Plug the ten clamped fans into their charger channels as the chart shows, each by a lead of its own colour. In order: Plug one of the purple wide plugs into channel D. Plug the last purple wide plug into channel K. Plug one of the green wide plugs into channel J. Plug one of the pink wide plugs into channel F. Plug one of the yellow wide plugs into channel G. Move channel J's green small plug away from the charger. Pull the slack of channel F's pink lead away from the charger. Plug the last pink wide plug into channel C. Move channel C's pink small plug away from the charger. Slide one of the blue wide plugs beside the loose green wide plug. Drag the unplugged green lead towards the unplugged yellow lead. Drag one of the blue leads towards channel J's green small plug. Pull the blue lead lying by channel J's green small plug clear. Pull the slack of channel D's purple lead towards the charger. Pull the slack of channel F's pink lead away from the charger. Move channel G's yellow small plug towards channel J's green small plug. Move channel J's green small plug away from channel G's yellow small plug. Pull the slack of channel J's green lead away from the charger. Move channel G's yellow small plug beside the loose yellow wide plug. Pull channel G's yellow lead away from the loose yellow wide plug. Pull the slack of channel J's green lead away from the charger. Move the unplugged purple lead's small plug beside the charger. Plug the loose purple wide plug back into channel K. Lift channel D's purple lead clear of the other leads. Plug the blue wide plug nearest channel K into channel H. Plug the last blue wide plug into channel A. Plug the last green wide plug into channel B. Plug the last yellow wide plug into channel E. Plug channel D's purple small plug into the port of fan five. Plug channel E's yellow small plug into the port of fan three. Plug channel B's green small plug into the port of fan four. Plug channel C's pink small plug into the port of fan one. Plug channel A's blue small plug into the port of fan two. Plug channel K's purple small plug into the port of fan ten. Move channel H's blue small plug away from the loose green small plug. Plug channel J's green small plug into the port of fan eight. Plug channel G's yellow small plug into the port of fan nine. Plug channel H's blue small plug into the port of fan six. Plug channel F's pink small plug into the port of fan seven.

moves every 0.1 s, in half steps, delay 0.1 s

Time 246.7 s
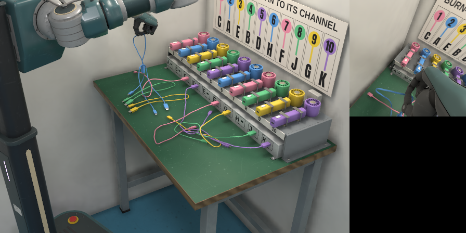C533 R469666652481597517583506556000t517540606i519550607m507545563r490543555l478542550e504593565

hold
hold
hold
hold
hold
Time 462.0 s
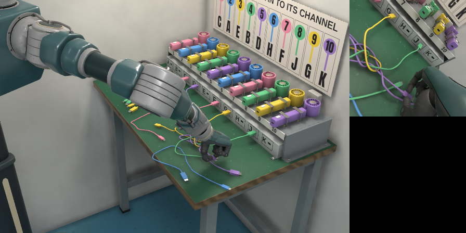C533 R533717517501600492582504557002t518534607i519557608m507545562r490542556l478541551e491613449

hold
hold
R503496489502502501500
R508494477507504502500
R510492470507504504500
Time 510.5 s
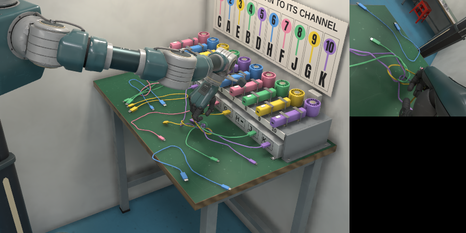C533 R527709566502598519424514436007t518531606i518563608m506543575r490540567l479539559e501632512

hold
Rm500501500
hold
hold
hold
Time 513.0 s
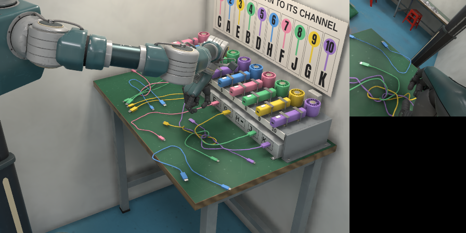C533 R522698560510600499421507439011t518529606i518566608m506543575r490540567l479539559e503627510

hold
hold
hold
hold
hold
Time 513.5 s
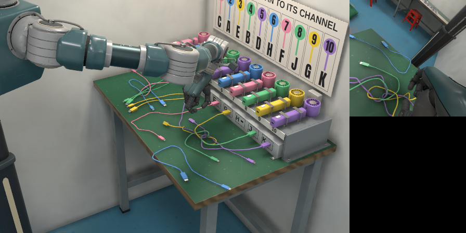C533 R522698560510600499421507439011t518529606i518566608m506543575r490540567l479539559e503627510

hold
hold
hold
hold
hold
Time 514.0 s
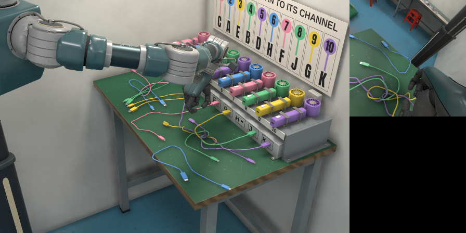C533 R522698560510600499421507439011t518529606i518566608m506543575r490540567l479539559e503627510

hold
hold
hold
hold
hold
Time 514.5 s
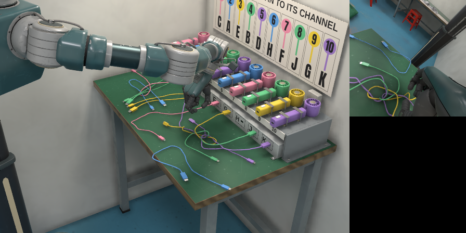C533 R522698560510600499421507439011t518529606i518566608m506543575r490540567l479539559e503627510

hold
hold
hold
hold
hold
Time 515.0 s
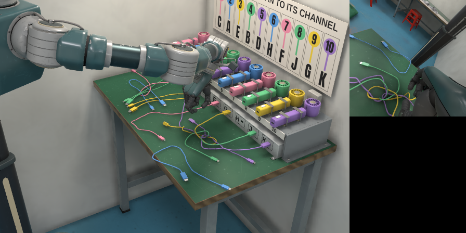C533 R522698560510600499421507439011t518529606i518566608m506543575r490540567l479539559e503627510

R486510462498506499500
R475520426493512498500
R473526404493516498500
R472524408493516498500e502496422
R472526408493516498500
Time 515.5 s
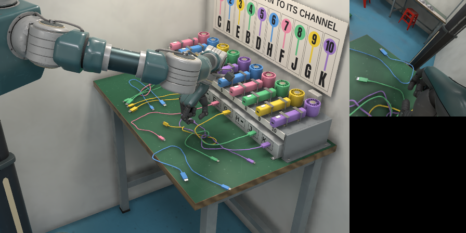C533 R519702546511599494416506445011t518528606i518566608m506543575r490540567l479539559e503627498

R473526410491516498500
R472526408492516500500
R472526408492514500500
R472526408493514498500
R473528410493514498500
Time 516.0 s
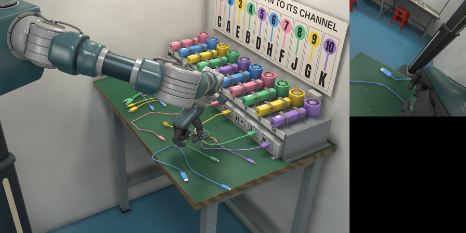C533 R512709522511598486410503456011t518528606i518566608m506543575r490540567l479539559e502626479

R476536413494512500500
R478542421496510499500
R485528450
R492510481
hold
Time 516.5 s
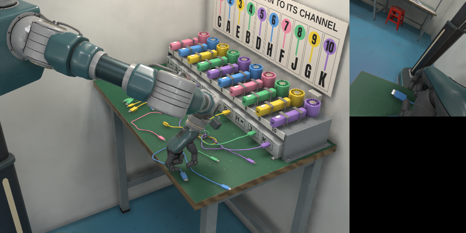C533 R508717504510598481407503464011t518528606i518566608m506543575r490540567l479539559e498624466

hold
hold
hold
R499516498498502501500
R501532496499506502500
R499534496
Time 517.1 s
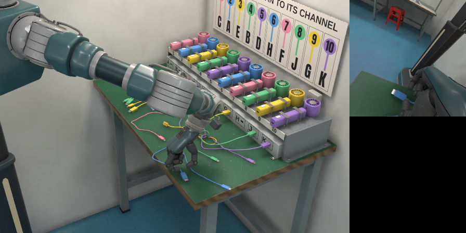C533 R508718504510598481407503464011t518528606i518566608m506543575r490540567l479539559e498625466

R499522498
R496514501
R496510501
R498506501
Ri499500501
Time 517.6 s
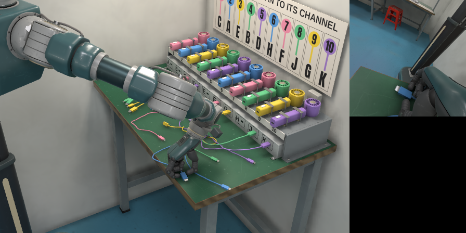C533 R508724504509598480406502466011t518528606i518565607m506543575r490540567l479539559e498628469

hold
Rt499500501
Rt500502501i500498501
Rt500505501i500496501
hold
R498506499i500495500
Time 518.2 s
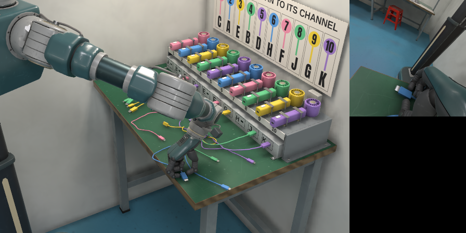C533 R508723504509598480406502466009t518530606i518564607m506543574r490540567l479539559e498628469

Ri500495500
hold
Rt500502499i501497499m500501499r500500499
Rt500511495i502489495m500500497r500500497l500501498
Rt502518490i504483490m500500497l501500497
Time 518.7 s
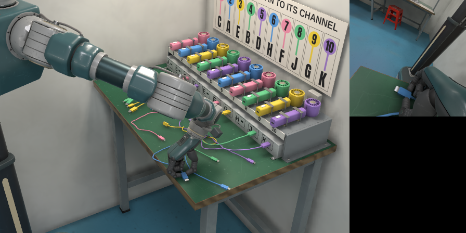C533 R508724504509598481406502466005t518532606i518560607m506543574r490540566l479539559e498628469

Rt502519489i504482489m500500497r500500497l501501497
R498504499t502519489i504481489m500500497r500500497l501501498
R498496499m500500497r500500497l500500498
R498488499m500500497r500500497l500500498
R498480499
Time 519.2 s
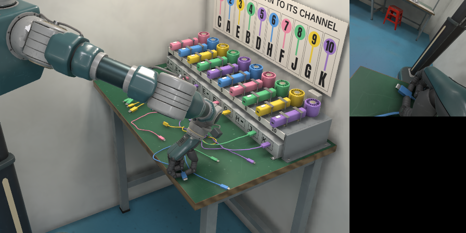C533 R508724504508598480406501466002t519535605i518559607m506543569r490540562l479540555e498628468

R499470504499498498500t500514493i503484491m500500497r500500497l500501498
R511446522500482500500t500510496i503488494m500500497l500501498
R523426541500466500500t499507497i501490495m500500497r500501497l500501498
R531436553500450500500t500508496i500489494m500501497l500501498e516490539
R534464557498442501500t501511494i500487493e520498559
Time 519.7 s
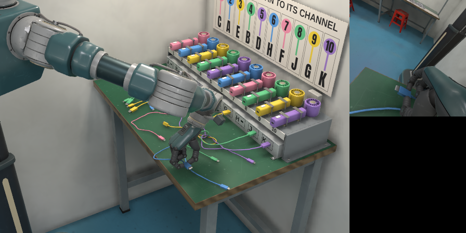C533 R511713508511598482410502456002t518535606i520560608m506543565r491541558l479541552e499625468

R534488557498438501500t502514493i503486492m500501499r499501499e517506564
R533496555498440501500t502511494i503488493
R531498553498440501500t502509496i502490495r499501499
R533498553498438501500t502511495i502488493r500502499
R533498553498438501500
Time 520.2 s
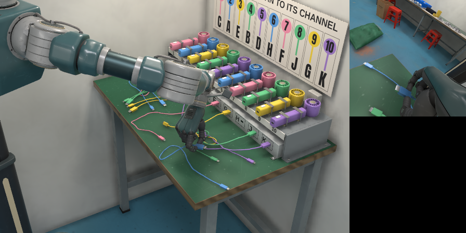C533 R520709522517598489445500417003t518534605i520559608m506545563r490542556l478542551e503625483

R533498553499438498500
R533498553499438498500t502513494i501486492
R533498555499438498500t502515492i500484490
R533500553498440501500t502517490i503483489
R533500555498440501500t502515492i503485491
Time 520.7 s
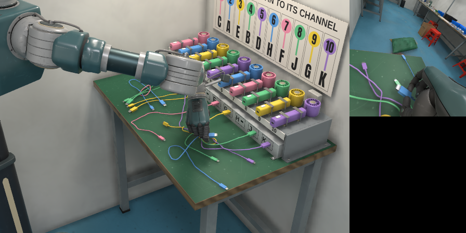C533 R529709536520598498497499400003t519534605i518559608m506545563r490543556l478542551e504626493

R536508556498440499500t502517491i503483489
R539518561499442498500t502519490i503481488
R543530558499456498500
R542532550502474499500
R525522528502490499500t502518490
